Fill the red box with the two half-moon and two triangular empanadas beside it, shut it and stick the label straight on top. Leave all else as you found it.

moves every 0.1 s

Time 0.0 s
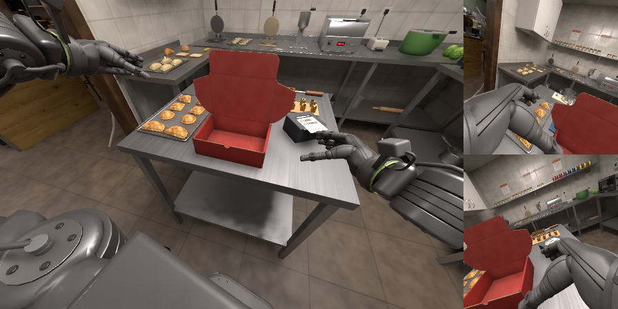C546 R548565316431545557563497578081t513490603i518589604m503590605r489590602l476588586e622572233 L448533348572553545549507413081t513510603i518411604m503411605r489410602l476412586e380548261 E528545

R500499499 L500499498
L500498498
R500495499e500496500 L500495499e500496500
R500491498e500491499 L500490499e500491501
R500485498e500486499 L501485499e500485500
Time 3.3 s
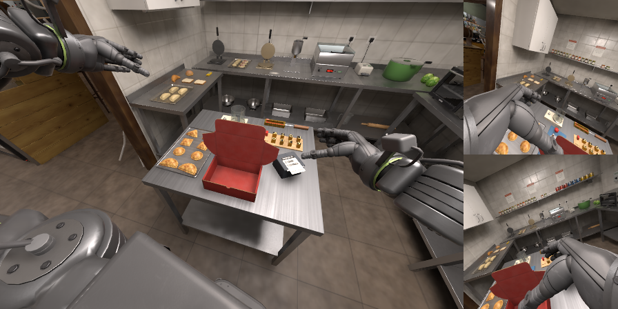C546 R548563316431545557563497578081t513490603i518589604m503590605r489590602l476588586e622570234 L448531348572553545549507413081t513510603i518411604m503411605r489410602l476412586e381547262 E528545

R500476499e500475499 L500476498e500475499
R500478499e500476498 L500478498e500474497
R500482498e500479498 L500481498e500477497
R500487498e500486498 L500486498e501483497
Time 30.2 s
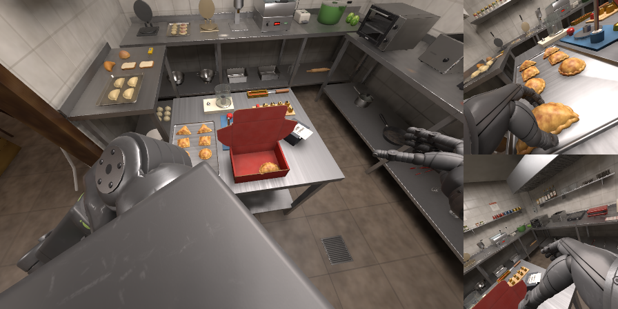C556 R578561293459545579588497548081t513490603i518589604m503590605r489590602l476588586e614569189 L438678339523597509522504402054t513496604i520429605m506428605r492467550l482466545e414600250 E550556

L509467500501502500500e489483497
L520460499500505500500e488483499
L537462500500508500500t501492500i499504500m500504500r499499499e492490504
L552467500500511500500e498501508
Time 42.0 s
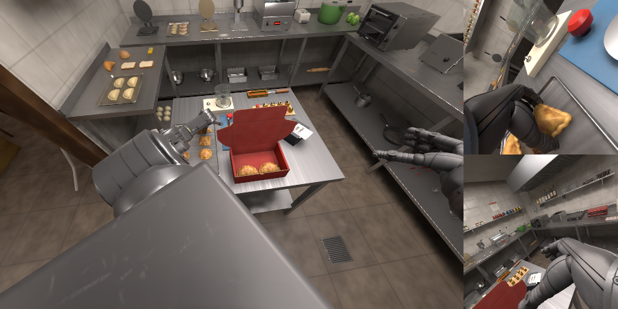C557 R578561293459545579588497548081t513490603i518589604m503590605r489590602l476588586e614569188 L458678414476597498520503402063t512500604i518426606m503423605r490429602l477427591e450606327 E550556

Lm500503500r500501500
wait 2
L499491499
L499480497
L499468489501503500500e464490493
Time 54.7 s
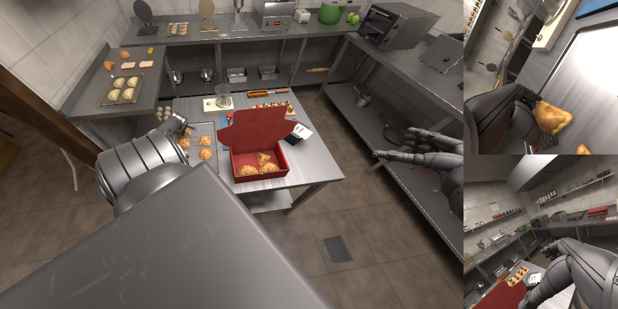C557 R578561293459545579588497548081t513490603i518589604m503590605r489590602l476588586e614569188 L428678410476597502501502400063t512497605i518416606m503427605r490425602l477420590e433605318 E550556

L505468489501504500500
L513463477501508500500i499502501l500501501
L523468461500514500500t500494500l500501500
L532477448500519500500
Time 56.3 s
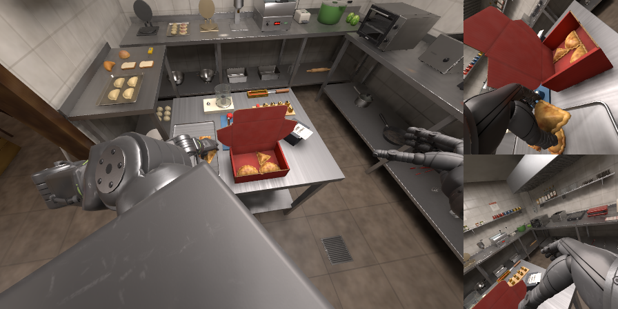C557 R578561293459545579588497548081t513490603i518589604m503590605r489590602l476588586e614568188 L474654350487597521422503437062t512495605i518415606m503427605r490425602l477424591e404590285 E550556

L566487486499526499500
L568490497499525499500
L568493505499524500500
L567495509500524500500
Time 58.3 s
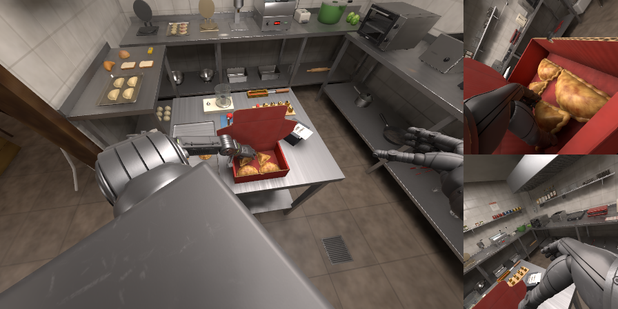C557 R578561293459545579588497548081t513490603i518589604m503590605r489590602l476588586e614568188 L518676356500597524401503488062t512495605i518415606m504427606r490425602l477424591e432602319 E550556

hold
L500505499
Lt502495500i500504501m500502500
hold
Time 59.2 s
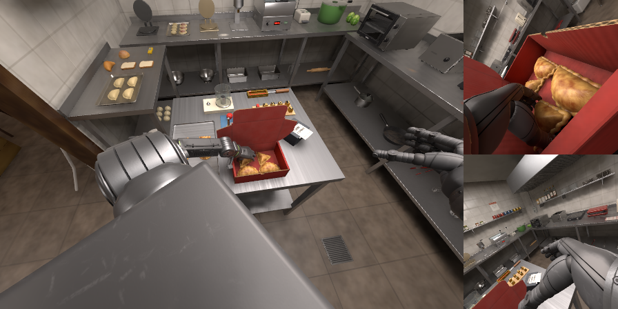C557 R578561293459545579588497548081t513490603i518589604m503590605r489590602l476588586e614568188 L518678356500597524401503488063t512496605i518415606m503427606r490425602l477424591e433604319 E550556

L500468498t499502500i500499500m500498500r500498500l501500500
L501455494t500503500i500499500m500497500r500496500l500499500
L501447488t500509500i500497499m500488500r500491500l500491496
L499442483499499499500t501508500r500492500l499491496
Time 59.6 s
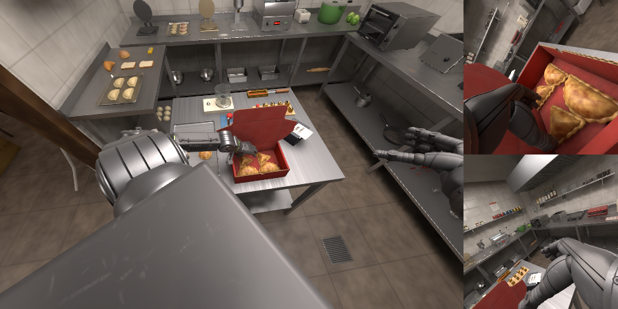C557 R577561293459545579588497548081t513490603i518589604m503590605r489590602l476588586e614568188 L518665355500597524401503488070t511501605i518414605m503422606r490420603l477421590e429598320 E550556

L496441479498498498500i499497499
L487445473495495496500m500497499e473468499
L478450466492492494500t500501500i500499500r500499500e467467489
L471456460489490493500i500501501e461473474
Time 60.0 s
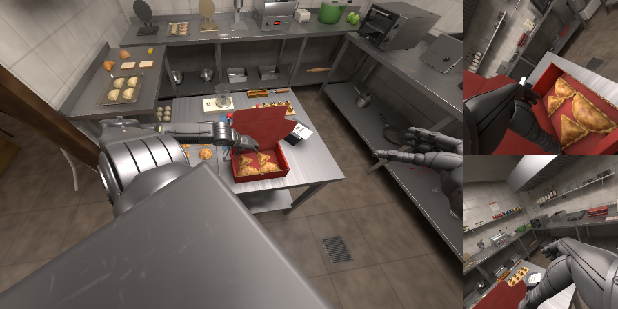C557 R577561293459545579588497548081t513490603i518589604m503590605r489590602l476588586e614568188 L515647347503598520402506482081t512506605i518411604m503414605r490415603l477416588e420588320 E550556

L469462459489489492500i500503501e461481463
L476474470492492494500
hold
Ll500499500
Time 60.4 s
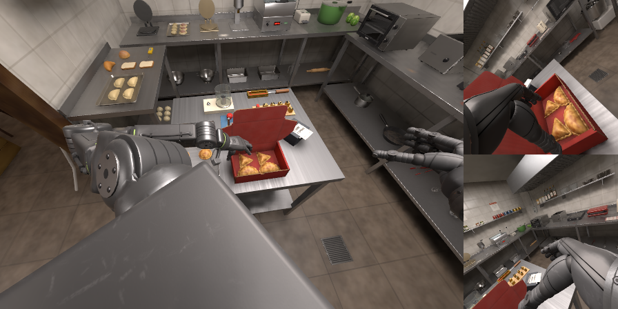C556 R578561293459545579588497548081t513490603i518589604m503590605r489590602l476588586e614569188 L508637336509599511405512472080t512507604i518415606m503414605r490414603l477415588e410583311 E550556

hold
hold
hold
L498499498 B500499503
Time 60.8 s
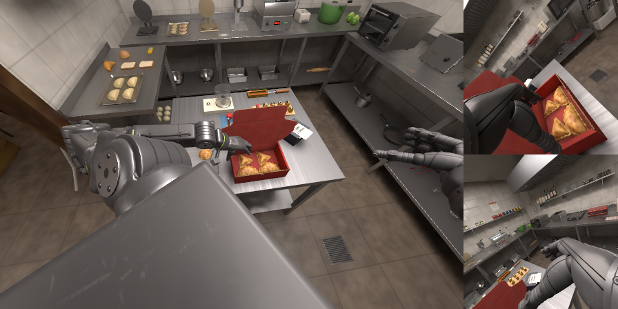C557 R578561293459545579588497548081t513490603i518589604m503590605r489590602l476588586e614568188 L507637336509599510405511472080t512507604i518415606m503414605r490414603l477415587e409583310 E550556

B502495510
B504490522
B506485534
B508481545
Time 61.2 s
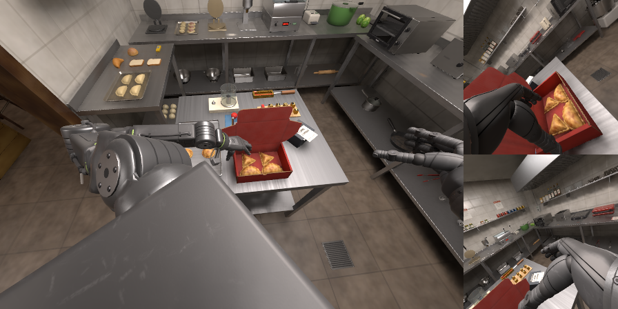C557 R578561293459545579588497548081t513490603i518589604m503590605r489590602l476588586e616569189 L508637336509599510405512472080t512507604i518415606m503414605r490414603l477415587e410583308 E550556

B510476554
B512473563
B513470570
B514468576
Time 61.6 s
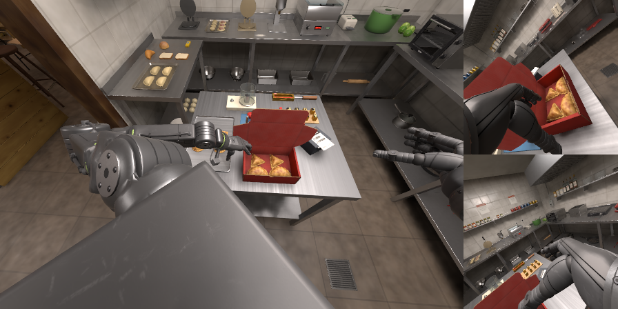C557 R578561293459545579588497548081t513490603i518589604m503590605r489590602l476588586e614569188 L507637336509599510405511472080t512507604i518415606m503414605r490414603l477415587e410583310 E550556

B515466579
B516466581
B516466580
B515467578
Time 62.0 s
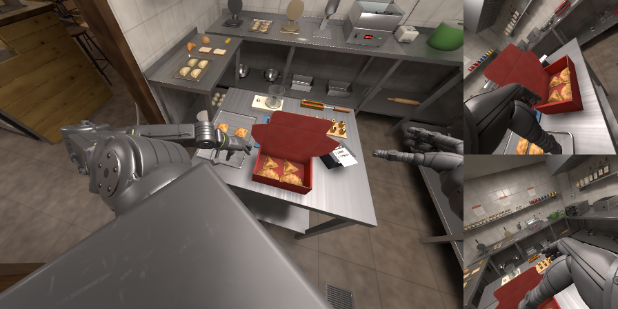C556 R578561293459545579588497548081t513490603i518589604m503590605r489590602l476588586e614569189 L507637336509599510405511472080t512507604i518415606m503414605r490414603l477415587e409583310 E550556

B514468575
B513470570
B512473562
B510477553
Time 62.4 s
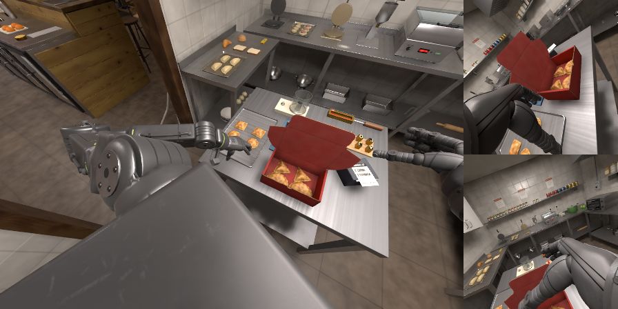C557 R578561293459545579588497548081t513490603i518589604m503590605r489590602l476588586e614569188 L507637336509599510405511472080t512507604i518415606m503414605r490414603l477415587e409583310 E550556

B508481543
B505486533
B503491521
B501496510
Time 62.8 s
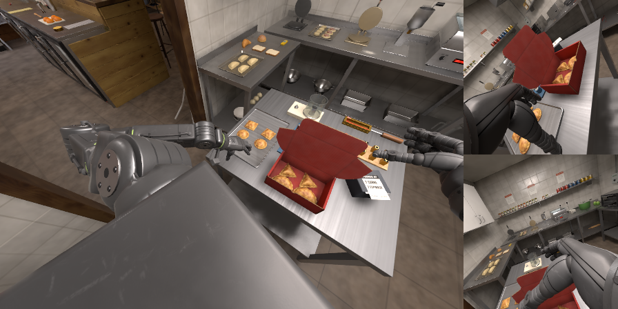C557 R577561293459545579588497548081t513490603i518589604m503590605r489590602l476588586e613568188 L507637336509599510405511472080t512507604i518415606m503414605r490414603l477415587e408583310 E550556

hold
hold
hold
hold
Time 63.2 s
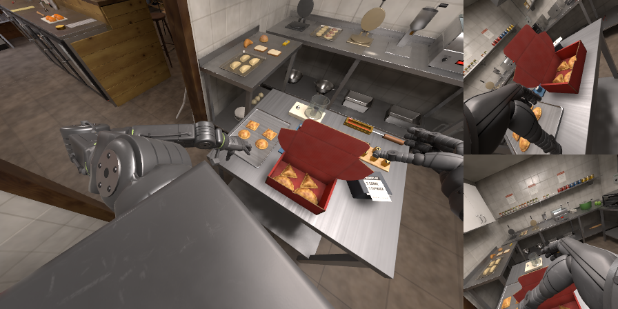C557 R578561293459545579588497548081t513490603i518589604m503590605r489590602l476588586e614568188 L507637336509599510405511472080t512507604i518415606m503414605r490414603l477415587e410583310 E550556

hold
hold
hold
hold
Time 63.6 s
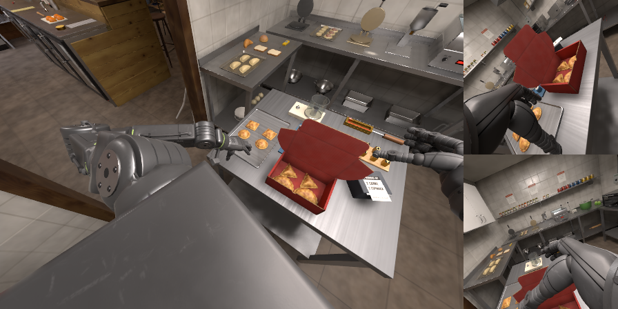C557 R578561293459545579588497548081t513490603i518589604m503590605r489590602l476588586e614569188 L507637336509599510405511472080t512507604i518415606m503414605r490414603l477415587e409583310 E550556

E494500
E471501
E438502
E405504
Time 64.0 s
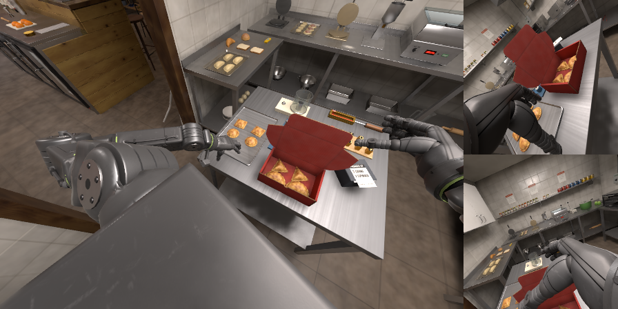C557 R571561300451545575583497556081t513490603i518589604m503590605r489590602l476588586e618568199 L497637336508599511408511463080t512507604i518415606m503414605r490414603l477415587e402583301 E545556

E383505
E380505
E396504
E428503
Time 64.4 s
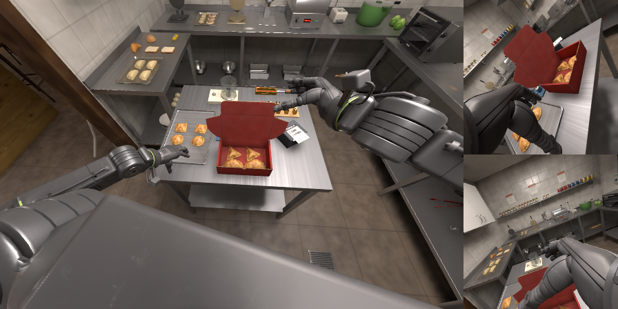C558 R531561325422545544548497588081t513490603i518589604m503590605r489590602l476588586e619568257 L449636323502599514435511425080t512507604i518415606m503414605r490414603l477415587e381582247 E517557

hold
hold
hold
hold
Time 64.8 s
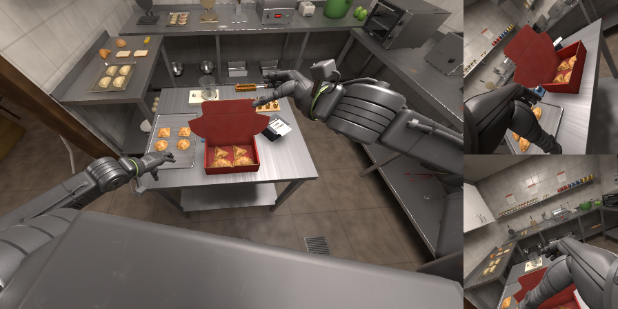C558 R518560328417545533535497593081t513490603i518589604m503590605r489590602l476588586e615568272 L437636315500599514446511417080t512507604i518415606m503414605r490414603l477415587e380582231 E509558

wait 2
R512515508500498497500t500501500i500499500m500499500r500499500l500499500 L503490512499495495500t500499500i500498499m500502500l500499499
R524531517500496494500t500506501i500494501m500493500r500493500l500495503 L505480526498491489500t500493500i500504500m500507500r500505500l500503501
R534545525500494492500t500511501i500488501m500488500r500488500l500492504 L507472537497487485500t500488500i500509500m500512500r500511500l500506503
R537549528500493491500t500515501i500486501m500488500r500488500 L508470541497486483500t500489500m500512500r500511500l500507503
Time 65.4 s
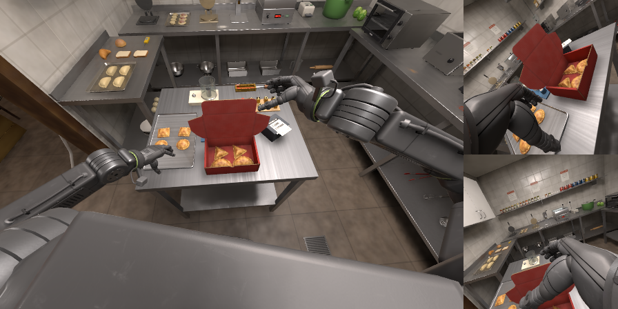C558 R523566332418549530532496594079t513493604i518585605m503586605r490586602l476585587e618570267 L438633320506599512452514413071t512503605i518419607m503418605r490417603l477416588e380583237 E509558

R537549528500493491500t500513500i500488500m500488500r500488500l501493503 L509470541497485483500t500490500m500511500r500510500l500510504
R537549527500493491500t500502500i500501500m500499500r500494500l501494502e509499483 L508470540497486483500t500495500i500506499m500505500r500504500l500510502
R536549527500494490500t500512500i500494500m500495500r500493500l500491502e506497490 L507471540497486483500i500498500m500501500r500504500l500506501
R536548527500494490500t500503500i500498500m500498500r500498500l500496501e504495495 L507473540497486483500t501493500i500501500m500501500r500503500l500503500
